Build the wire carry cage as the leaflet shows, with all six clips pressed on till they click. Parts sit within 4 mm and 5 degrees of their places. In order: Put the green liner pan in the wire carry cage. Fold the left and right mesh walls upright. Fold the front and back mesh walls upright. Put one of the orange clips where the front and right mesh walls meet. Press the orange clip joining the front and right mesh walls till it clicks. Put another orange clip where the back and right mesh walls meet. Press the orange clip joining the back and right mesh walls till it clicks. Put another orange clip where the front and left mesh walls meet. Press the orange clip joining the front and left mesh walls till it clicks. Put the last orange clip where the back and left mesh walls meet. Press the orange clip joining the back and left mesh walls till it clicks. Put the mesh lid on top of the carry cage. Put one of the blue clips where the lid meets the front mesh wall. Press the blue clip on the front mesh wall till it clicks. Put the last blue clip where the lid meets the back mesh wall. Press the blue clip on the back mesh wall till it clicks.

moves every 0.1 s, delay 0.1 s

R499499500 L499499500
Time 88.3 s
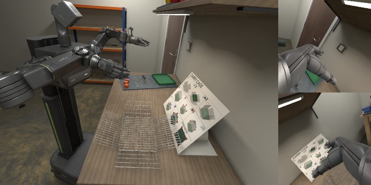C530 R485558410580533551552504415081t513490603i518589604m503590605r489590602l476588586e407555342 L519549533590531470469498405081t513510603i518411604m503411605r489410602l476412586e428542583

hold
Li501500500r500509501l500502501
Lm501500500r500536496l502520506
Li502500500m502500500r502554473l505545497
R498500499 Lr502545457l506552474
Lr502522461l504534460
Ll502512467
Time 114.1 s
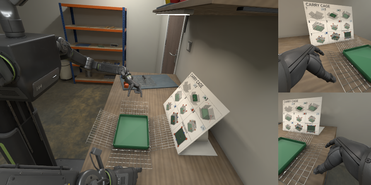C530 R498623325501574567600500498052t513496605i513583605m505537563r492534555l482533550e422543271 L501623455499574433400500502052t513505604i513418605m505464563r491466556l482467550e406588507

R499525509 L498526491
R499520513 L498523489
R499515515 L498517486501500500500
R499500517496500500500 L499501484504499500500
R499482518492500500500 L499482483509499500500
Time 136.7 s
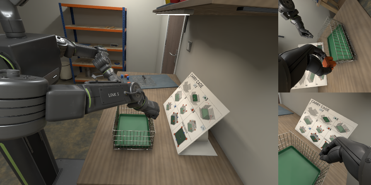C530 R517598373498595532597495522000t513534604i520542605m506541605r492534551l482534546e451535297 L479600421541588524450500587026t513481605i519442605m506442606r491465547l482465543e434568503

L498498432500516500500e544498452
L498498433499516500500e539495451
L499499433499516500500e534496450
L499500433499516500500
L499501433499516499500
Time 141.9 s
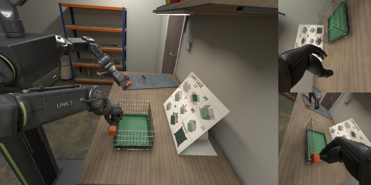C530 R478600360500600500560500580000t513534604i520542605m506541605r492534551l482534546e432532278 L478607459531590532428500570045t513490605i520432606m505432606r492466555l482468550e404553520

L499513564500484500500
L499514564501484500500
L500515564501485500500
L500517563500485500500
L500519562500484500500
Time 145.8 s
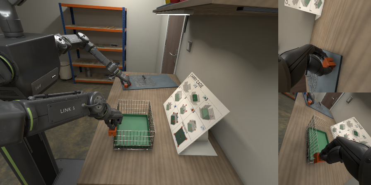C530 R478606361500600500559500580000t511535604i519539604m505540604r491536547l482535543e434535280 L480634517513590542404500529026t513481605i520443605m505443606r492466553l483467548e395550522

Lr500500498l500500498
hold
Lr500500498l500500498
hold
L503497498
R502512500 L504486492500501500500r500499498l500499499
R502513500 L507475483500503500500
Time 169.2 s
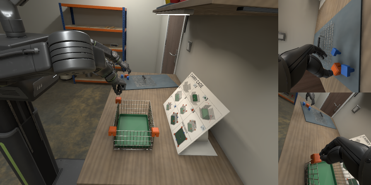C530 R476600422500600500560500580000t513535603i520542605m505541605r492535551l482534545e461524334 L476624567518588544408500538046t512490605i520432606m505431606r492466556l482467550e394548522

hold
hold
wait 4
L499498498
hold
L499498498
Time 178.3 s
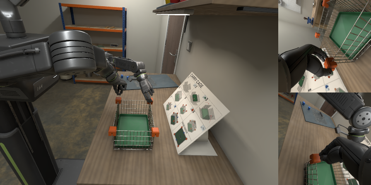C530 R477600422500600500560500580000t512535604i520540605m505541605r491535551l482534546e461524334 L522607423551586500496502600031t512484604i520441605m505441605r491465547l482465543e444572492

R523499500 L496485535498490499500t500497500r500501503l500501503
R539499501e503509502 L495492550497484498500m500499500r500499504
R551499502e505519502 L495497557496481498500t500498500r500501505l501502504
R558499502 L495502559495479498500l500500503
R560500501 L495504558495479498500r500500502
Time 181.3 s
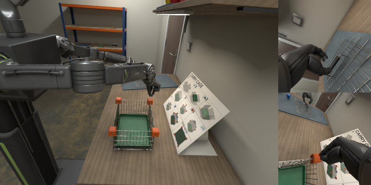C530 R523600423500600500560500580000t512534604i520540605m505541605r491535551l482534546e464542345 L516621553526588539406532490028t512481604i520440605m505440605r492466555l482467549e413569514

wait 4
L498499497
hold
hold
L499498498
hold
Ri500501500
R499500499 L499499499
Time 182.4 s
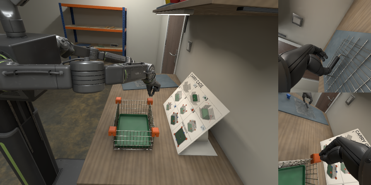C530 R523600423500600500560500580000t512534604i520540605m505541605r491535551l482534546e464542345 L516621553526588539406532490028t512481604i520440605m505440605r492466555l482467549e413570514

R499508499 L502506502
R499516500 L505513505
R499519500e500509507 L507518507
R499517499 L506518507t500498500i500502500m500503500l501501501
R498513498 L504513506t500492500i500508500m500508500
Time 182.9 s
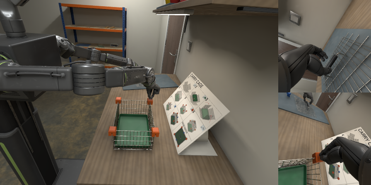C530 R523605423500600500560500580000t512534604i520540605m505541605r491535551l482534546e464545346 L519626555526588539406532490028t512481604i520440605m505440605r492466555l482467549e417572512

R496510498t501505499m500498499 L501507503t500490500i500510500m500509500
R497511498t501510497i499498499m500496498 L501503501t500495499i499502500m500503499
R498512498t502512495i499496498m500495497r500501498l500501499 Lt500499500i500501500m500502500
Rl500501498 Li500501500m500501500
Rt502512496 Lt501495499i500505499m500504499r500500499l500500499
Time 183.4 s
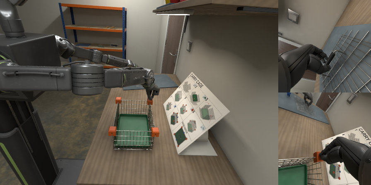C530 R523606423501600500560499580000t512536603i520539604m505540604r492535550l482534545e464545347 L519629556526588539406532490014t512474604i520447605m505448605r492466555l482468550e422573508

Ri498497498r500501498l500501498 Lt501489497i499507498m500506498r500500497l500500498
L500500499t501487496i499507498m499506497l501500498
Ll501500498
Rr500500499 Lt501488496i499507498r500500498l501500498
Lr500500498
L501500499m500504499r500500498l500500498
L502501500r500500498l500500498
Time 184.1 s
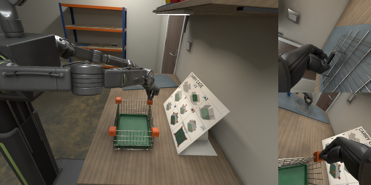C530 R523606423501600500560499580000t512537603i519539604m505541604r492536547l482535543e464546347 L519629556526588539406532490009t513471604i520449605m505451604r492466552l483467547e423573508

hold
Lr500500498l500499498
hold
hold
R499513500 L502488498r500499499l500499499
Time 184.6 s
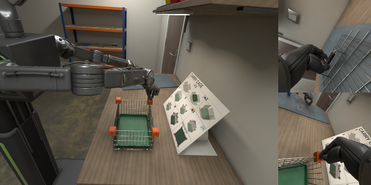C530 R523606423501600500560499580000t512537603i519539604m505541604r492536547l482535543e464546347 L520629556526588539406533490009t513471604i520449605m505451604r492466549l482467544e423573508

R499514500 L503473496
R499515500 L508456492
R499516500 L511446487500501500500
R500517500 L517443479t501489496r500499499l500499499
R500518500 L521444473500502500500
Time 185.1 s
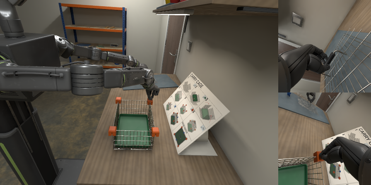C530 R523606423501600500560499580000t512538603i519539604m505541604r492536547l482535543e464546347 L522617554526588539406532490009t512471604i520449605m505451605r492465548l482466543e420569511

L525450467500502500500
R500516500 L528455462500502500500
R499508499 L530461456500502500500e518491493
R499497497 L529466452500502500500
R499484497 L527470447500502500500
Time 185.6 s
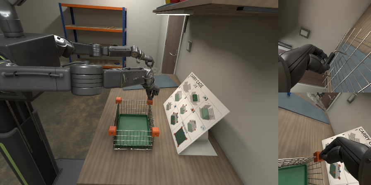C530 R523606423501600500560499580000t512538603i519539604m505541604r492536547l482535543e464546347 L531595539527588539406532492009t512471604i520450605m505451605r492465547l482465542e424564511

R501472493500502500500 L523472444500502500500
R508468479500505500500 L518473441500503500500
R517473462500508500500 L515477438
R525483450500510500500e500495477 L514482436500502500500
R530490446501510500500e500497478 L513487435500502500500
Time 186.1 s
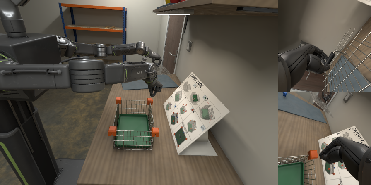C530 R526597417500600500563500577000t512537603i519539604m505541604r492536547l482535543e464540341 L542584516528588538405532495008t512471604i520450605m505451605r492465547l482465542e433563505

R531495445500511500500 L510490435500502500500
R531496445500511500500 L506491435500502499500
R530497444500511500500t501503499i500501500m500498499r500501499l500500499 L501493435500502499500e519502481
R529498444500511499500t501501499m500499500r500500501l501499501 L498495434500502500500
R529500445500511499500i501501500r500499502l501499502 L495498434500502500500
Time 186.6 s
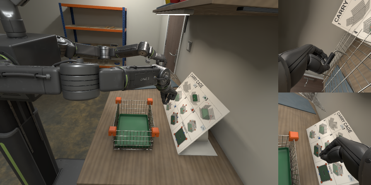C530 R540594393500600500575500566000t512537603i519539604m505541604r492536547l481535543e464540331 L546579487529588537405532498008t512471604i520450605m505451605r492465547l482465542e442565497

R529501446500510500500t500502499m499499500r500498503 L492499434500503500500
R526501453500509500500l500499502 L489501435
R520501462499507500500 L485502436500502500500
R511500476499505499500r500500501 L482503436500502500500e515501479
R504500487i500502500 L479503435499503500500i498507497r499499500e517475487
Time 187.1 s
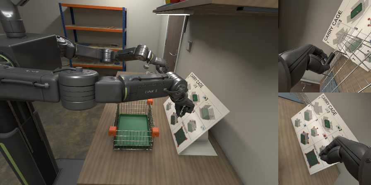C530 R552594371499600501584500555000t512535603i520539604m504541605r492535550l482534545e464544330 L542579459531588536405532501008t512471604i520450605m505451605r492465547l482465542e448568488

R500499495 L477505437e519446492
L474507440499502501500e520430488
Re501501504 L471509444500501501500e519427479
Rt500502499 L468509446500501501500e517430468
Ri501502500 L466509447500501501500e514437461
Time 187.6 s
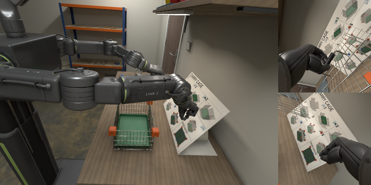C530 R554595368500600500585500553000t511535603i520539605m504541605r492535550l482534545e464545330 L532582431533588535406533505008t512472604i520450605m505451605r491464547l482465542e456548482

L464509448500502501500e512445451
L462510449e508450446
L460511450500502501500e505458442
L459512451e501464439
L459513454500502501500e498472439
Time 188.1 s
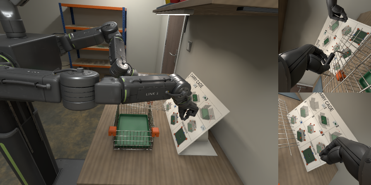C530 R554595368500600500585500553000t511535603i520539605m504541605r492535550l482534545e464545331 L516587408533588534406533507008t512472604i520450605m505451605r491464547l482465542e460523461

L463513462e496480446
L469512471e496487457
L479509482e496492470
L488505491e497495481
L495502497e498497491
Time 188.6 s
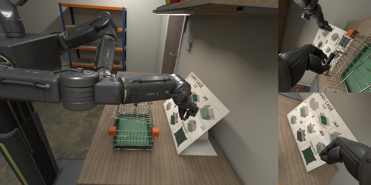C530 R554595368500600500585500553000t511535603i520539605m504541605r492535550l482534545e464545331 L502593392533588534406532509008t512472604i520450605m505451605r491464547l482465542e459514439

hold
hold
hold
hold
hold
R496498501 L498498501
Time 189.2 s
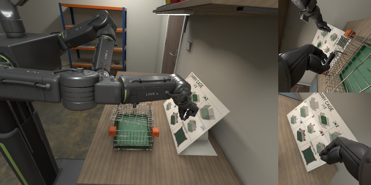C530 R554595368500600500585500553000t511535603i520539605m504541605r492535550l482534545e464545331 L501594391533588533406532509008t512472604i520450605m505451605r491464547l482465542e458513437

L498498502
hold
L498499501
hold
hold
L498498500502497497500e497496488
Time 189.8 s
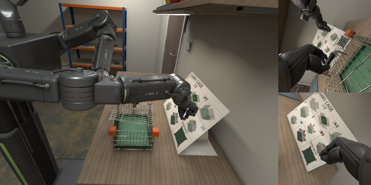C530 R553594368500600500585500553000t511535603i520540605m504541605r492535550l482534545e464544330 L500594392533588533406532509008t512472604i520450605m505451605r491464547l482465542e458513437

L497497500504494495500e491491473
Rm500500499 L496496500505492493500e486487462
L496497500505491494500e485489461
L497502500504494495500e491497471
L498509501
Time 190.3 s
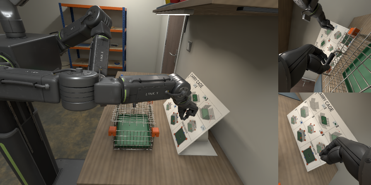C530 R553594368500600500585500553000t511535603i520540605m504542605r492535550l482534545e464545330 L500593392536584541408539502008t512472604i520450605m505451605r491464547l482465542e454509427

L499513501t500489497i499506498
L499514502
L499512501
L498510501t501491498i499505499
L498507500t500497499i500501499m500501499
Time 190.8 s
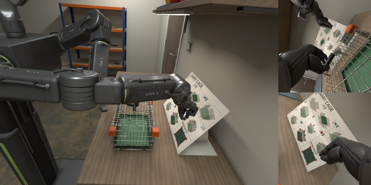C530 R553595368500600500585500553000t511535603i520540605m504542604r492535550l482534545e464545330 L500598392537583543408540501009t511472604i520450605m505451605r491464547l482465542e454512422

L499505501t500501500i500499500m500499500e500504496
L499501501t500502500
Ri500501500 L499496501t500502500i500498500m500498500
L499489501t500502500i500498500m500497500
L498482504m500498500
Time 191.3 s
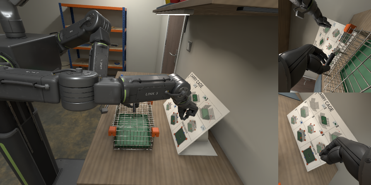C530 R553594368500600500585500553000t511535603i520540605m504542604r492535550l482534545e464545330 L500599392537582543408540501013t511474604i520448605m505449605r491464547l482465542e454513421

Rm501499500 L494483523500502502500t501507500i500493500m500492500r500501502l500501502e500484528
L490488545500505503500t501509500i500491500m500490500r500502503e504484549
L487495562500507504500r500502506l501502505e504486563
L485501568500508504500l500501503e501488566
L484505568500508505500e497493567
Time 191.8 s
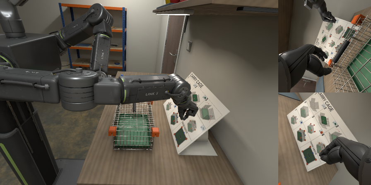C530 R553594368500600500585500553000t511535603i520539605m505542605r492535550l482534545e464545330 L497594407536584541407537507032t512483604i520439605m505439605r491466551l482467546e454507435

L484506567501508505500r500500502l500500501e493499572
L484507566501507505500r500500502l501500501e489514590
L484508566501506505500e480531607
L485509567501505505500l500500501e466545614
L485509568501505504500l500500501e448552611
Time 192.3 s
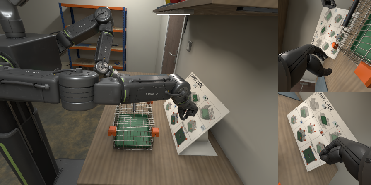C530 R553595368500600500585500553000t511535603i520539605m505542605r492535550l482534545e464545330 L491597436535586537406530518033t512484604i520438605m505438605r491466555l482467548e451509471

L485509567501503504500l500500501e433555599
L485510566501502504500l500500501e421555583
Rt500501499 L485510566502501504500e415553564
Rm499499500 L485510566502500504500e411553548
L485510565502498504500l501500501e415552532
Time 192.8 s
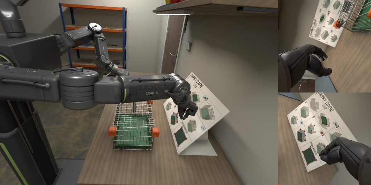C530 R553594368500600500585500553000t511535603i520539605m505542605r492535550l482534545e464545330 L486602466530588537406523523033t512484604i520438605m505438605r491466555l482467549e423532513

L485511565501497504500e421548518
L486511565502496504500e433536508
L486510565502494504500
L485511565502493504500e458511499
L485511565502492504500e469501498
